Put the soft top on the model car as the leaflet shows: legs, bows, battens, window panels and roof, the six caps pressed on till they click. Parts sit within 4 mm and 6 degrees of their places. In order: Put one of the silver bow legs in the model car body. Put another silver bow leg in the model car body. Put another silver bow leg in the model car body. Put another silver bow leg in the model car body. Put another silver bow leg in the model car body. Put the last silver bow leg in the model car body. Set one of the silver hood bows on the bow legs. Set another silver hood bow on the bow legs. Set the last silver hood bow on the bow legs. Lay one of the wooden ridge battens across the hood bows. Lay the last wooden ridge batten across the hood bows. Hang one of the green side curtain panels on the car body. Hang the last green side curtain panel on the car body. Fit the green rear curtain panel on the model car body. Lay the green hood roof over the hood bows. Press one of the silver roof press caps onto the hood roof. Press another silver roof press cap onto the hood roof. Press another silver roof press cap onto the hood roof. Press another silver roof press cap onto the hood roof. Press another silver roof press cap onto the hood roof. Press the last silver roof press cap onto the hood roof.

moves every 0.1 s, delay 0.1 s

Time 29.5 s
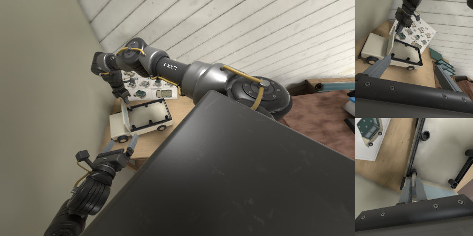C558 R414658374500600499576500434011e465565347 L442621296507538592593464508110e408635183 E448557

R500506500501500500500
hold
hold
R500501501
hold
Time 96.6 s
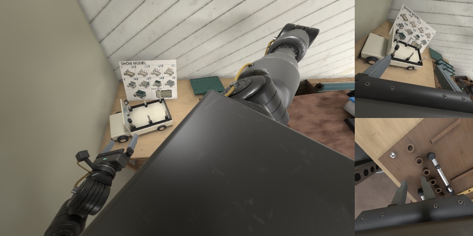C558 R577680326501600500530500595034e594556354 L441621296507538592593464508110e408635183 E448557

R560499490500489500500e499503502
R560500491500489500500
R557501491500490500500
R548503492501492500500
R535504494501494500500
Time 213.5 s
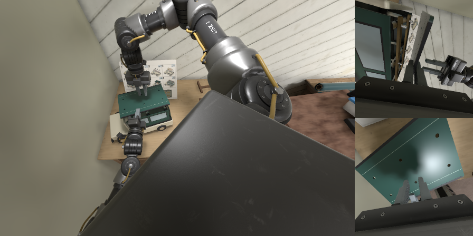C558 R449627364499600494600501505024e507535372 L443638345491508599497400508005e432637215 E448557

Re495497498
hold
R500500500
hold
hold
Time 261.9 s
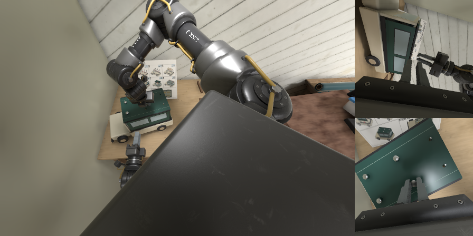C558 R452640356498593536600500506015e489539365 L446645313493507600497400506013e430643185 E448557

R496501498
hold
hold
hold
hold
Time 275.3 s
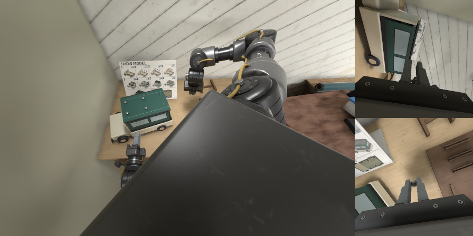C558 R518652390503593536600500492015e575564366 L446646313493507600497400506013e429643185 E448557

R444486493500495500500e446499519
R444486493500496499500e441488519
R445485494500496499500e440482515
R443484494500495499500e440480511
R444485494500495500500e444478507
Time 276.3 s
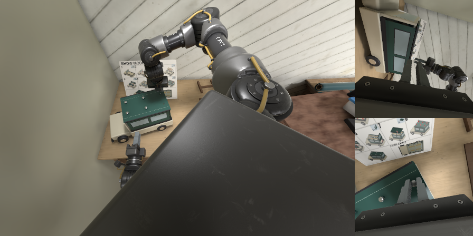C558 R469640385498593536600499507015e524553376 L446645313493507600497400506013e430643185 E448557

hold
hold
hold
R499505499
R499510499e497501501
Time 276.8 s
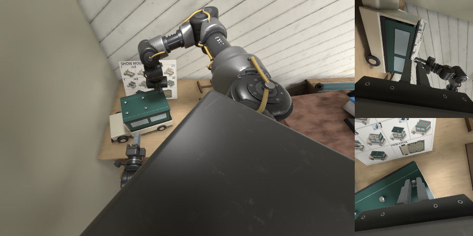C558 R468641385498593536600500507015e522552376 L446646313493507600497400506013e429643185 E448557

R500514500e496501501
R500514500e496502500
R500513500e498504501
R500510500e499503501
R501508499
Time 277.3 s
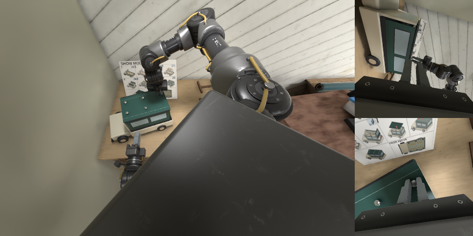C558 R468647385498593536600500507015e521554376 L446645313493507600497400506013e429644185 E448557

hold
hold
hold
R501503501499499500500
R501499500
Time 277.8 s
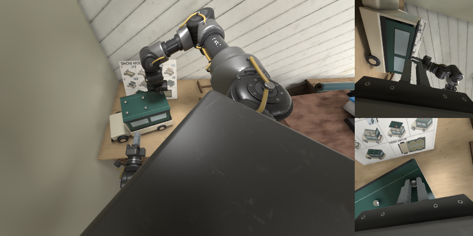C558 R468647385497593537600500507015e520553376 L446645313493507600497400506013e429643185 E448557

R500497500499500500500
R499495500
R500495500
R500496499
hold
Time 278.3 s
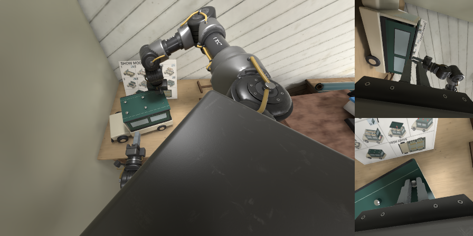C558 R468645385497593536600500507015e521553376 L446645313493507600497400506013e429643185 E448557

hold
hold
R500502500
R500504499500500500510
hold
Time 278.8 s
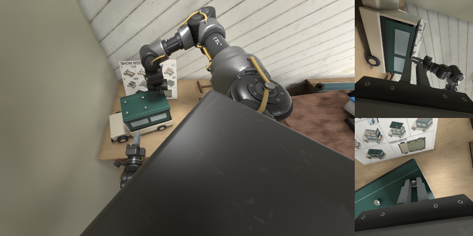C558 R468646385497593536600500507015e521553376 L446645313493507600497400506013e429643185 E448557

hold
R500499500
R500499500
R500492500
R500483500e500485500
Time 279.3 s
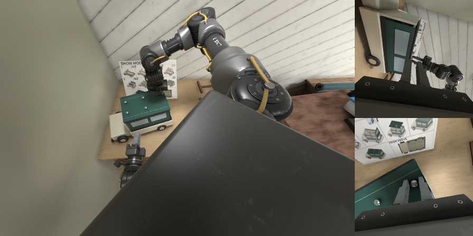C558 R468646385497593536600500507025e521553376 L446645313493507600497400506013e429643185 E448557

R500474500e499476500
R500470499e500471499 Le500499500
R500474499e499474498
R501483500e500483498
R500490501e500490499
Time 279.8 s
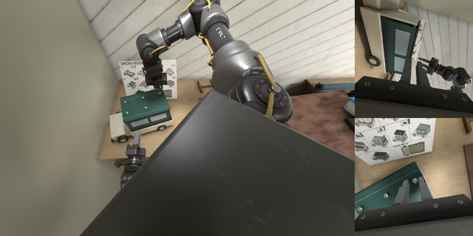C558 R468634385497593536600500507025e521543376 L446645313493507600497400506013e429643185 E448557

hold
hold
hold
hold
R499499499 L500501500
Re500501499 L500505500e500505500
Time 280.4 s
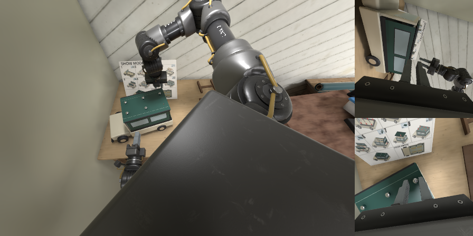C558 R468633385497593536600500507025e521540375 L446646313493507600497400506013e429643185 E448557

R500499500e502503499 L500510500e500511500
Re503506499 L500514500e500516499
Re503507499 L500516500e500517500
Re503508499 L500517499e500518500
Re503507499 L500516499e499517500
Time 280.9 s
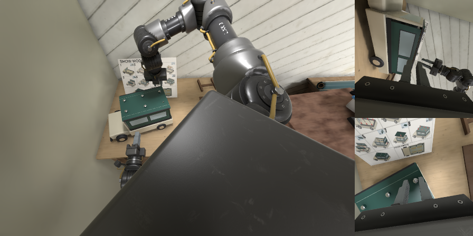C558 R469627385497593536600500507025e522537375 L446646313493507600497400506013e429643185 E448557

R499500500e502506499 L500513500e500514500
Re501504499 L500509500e500509500
Le500504500
hold
L500500500
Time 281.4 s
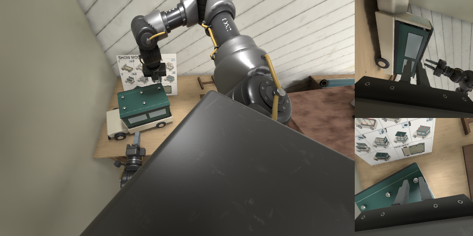C558 R468621385497593536600500507025e523534374 L446645313493507600497400506013e429643185 E448557

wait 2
R502501501
R512504506500501500500e509496500
R524508512500502500500e520497501
R537512519500504500500e536505503
R546516523500505500511e546514503
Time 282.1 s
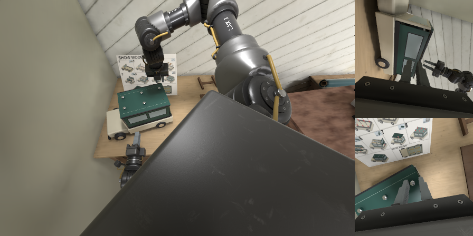C558 R473623387498593536600500506025e527533375 L446646313493507600497400506013e430643185 E448557

R551518526500505500500e549516501
R551518525500505500500
R552517523500505500500
R552517521500505500500
R552516521501505500500
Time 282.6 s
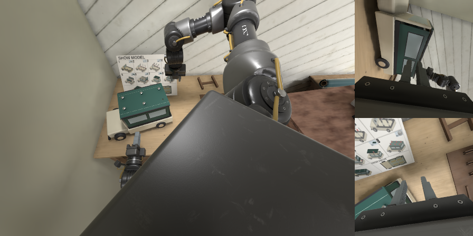C558 R497632399501594535600500497036e551541374 L446646313493507600497400506013e429643185 E448557

R553517520501505500500
R553517519500505500500e545521485
R554517518500505500500e543520482
R554517517500505500500
R553516516501505500500
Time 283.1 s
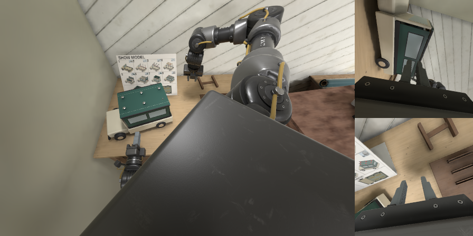C558 R524640409504594535599500489036e574550367 L446645313493507600497400506013e429643185 E448557

R555517514501505500500
R555516513501505500500
R555517512500505500500
R555517511500505500500
R555517510500505500500
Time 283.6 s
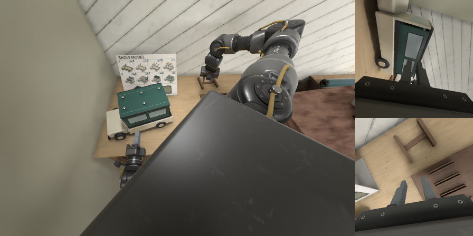C558 R552649417507593535598500480036e589555358 L446645313493507600497400506013e429643185 E448557

R556516509501505500500
R556516508501505500500
R556516507501505500500e507497496
R555516506500505500500e501495500
R556517504500505499500e498496502
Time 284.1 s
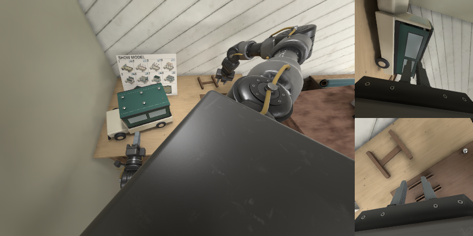C558 R580658421510593534596500471036e596556353 L446645313493507600497400506013e429643185 E448557

R555516504501505500500e496500504
R557516502501505500500e492501508
R556516501501505500500
R556517500500505499500
R550516500500505500500e481524511
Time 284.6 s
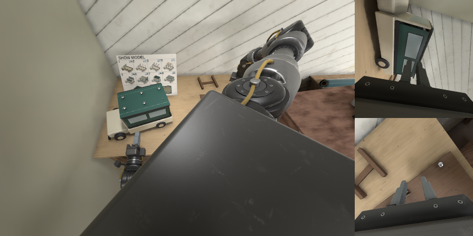C558 R609667423513593533593500463036e592557356 L446646313493507600497400506013e429643185 E448557

R545515500501504500500e483534507
R536514498501503500500e490540500
R527514497500502500500e496542492
R516512496
R508505497500501500500
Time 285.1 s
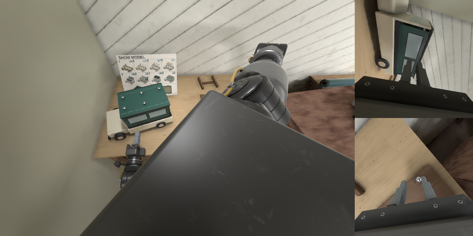C558 R629674423515593533590500457036e585573358 L446645313493507600497400506013e429643185 E448557

hold
R500499500
hold
hold
R500506500500500499500
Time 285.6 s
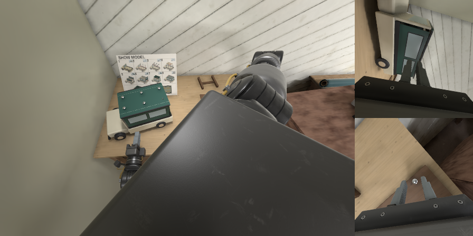C558 R631675422515593532590501456036e586577356 L446645313493507600497400506013e429643185 E448557

R499512501
R497519501
R498520502
R501517501501500499500
R504511497e493526490
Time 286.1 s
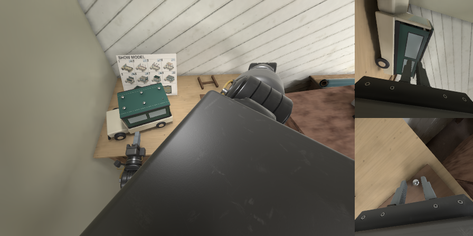C558 R630682423516593532590500457036e585590351 L446645313493507600497400506013e429643185 E448557

R501505498500500500500e492510499
hold
hold
R500500500500500500464
hold
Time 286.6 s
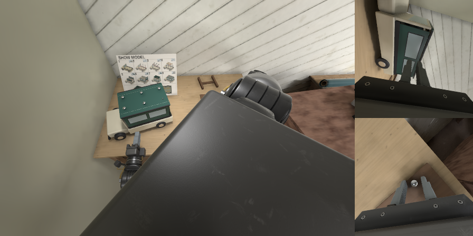C558 R631685422516593532590500456036e583597349 L446645313493507600497400506013e429643185 E448557

hold
hold
hold
hold
hold
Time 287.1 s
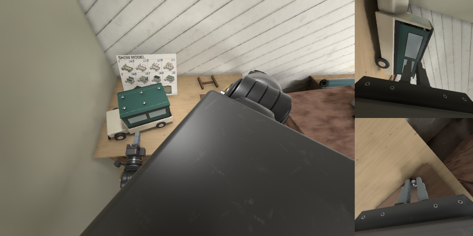C558 R631685422516593532590500456015e583597349 L446645313493507600497400506013e429643185 E448557

R500499500
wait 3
R498493502e507471512
R499485500e511451519
R501478499e510448518
R494477495
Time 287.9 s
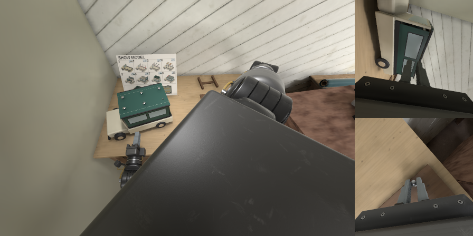C558 R631682423516593532590499456015e585587352 L446646313493507600497400506013e429643185 E448557

R486472494500499500500
R474472489500498500500
R460478483499496500500
R450482480499495501500
R447484480499494501500
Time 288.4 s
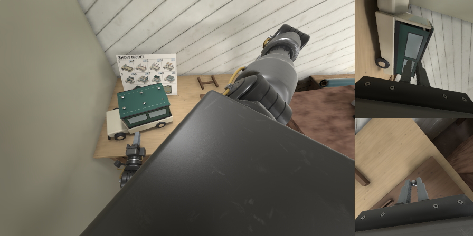C558 R619669418515593534592499460015e591558357 L446645313493507600497400506013e429643185 E448557

R447485481499495501500
R446486481499495500500
R446486481499495500500
R446487481499495501500
R446486481500495501500
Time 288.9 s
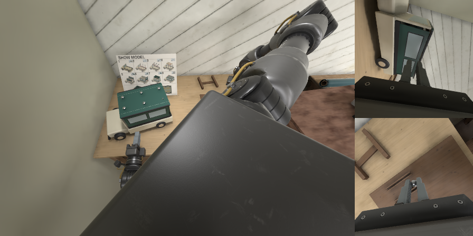C558 R592661408512593534595499468015e596544353 L446645313493507600497400506013e429643185 E448557

R448486481500495500500
R447485481500495500500
R447486481499495501500
R447486481499495501500
R448486481500495500500
